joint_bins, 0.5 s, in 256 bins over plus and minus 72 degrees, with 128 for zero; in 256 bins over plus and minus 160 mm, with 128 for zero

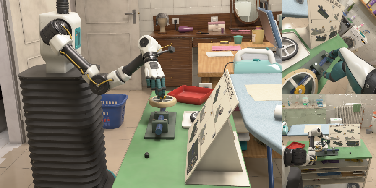R joints 44 7 88 -30 -108 51, 554 -371 145, 1 0 -100, 35 -93 0, 40, tips 15 19 124, 23 74 125, 6 74 125, -10 41 66, -21 39 60. Torso joints 281. Base. Camera 726 -1840 588, -16 94 -29, 99 15 -4

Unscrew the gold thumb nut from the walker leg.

132 104 119 100 124 144 106 128 128 128 128 128 128 128 128 128 128 128 128 128 128 128 128 128 128 128
